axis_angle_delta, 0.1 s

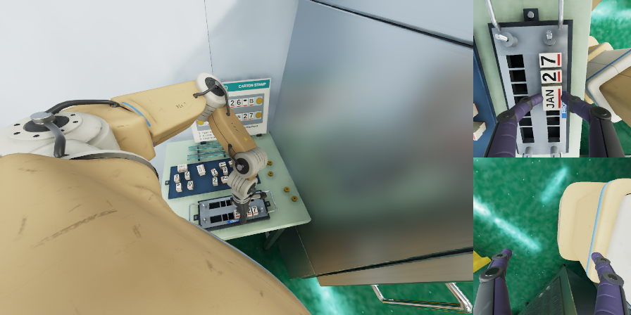R -3 -304 596, 0 0 -100, 0 100 0, 126, tips 0 -74 146, 0 74 147. L 251 203 895, -1 1 -100, -58 -81 0, 27, tips 0 22 146, 0 -22 147. Base. Head 43 50. Camera 69 52 1524, 46 44 -77, 68 -73 0

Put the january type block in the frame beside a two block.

right position: 0.0 0.0 0.0; thumb: 0.0 0.0 0.0; index: 0.0 0.0 0.0
left position: 0.0 0.0 -0.4; rotation: -0.61 -0.68 0.40 0.1; gripper: 1.2; thumb: 0.0 -0.8 -0.3; index: 0.0 1.0 -0.3
base: 0.0 0.0 0.0
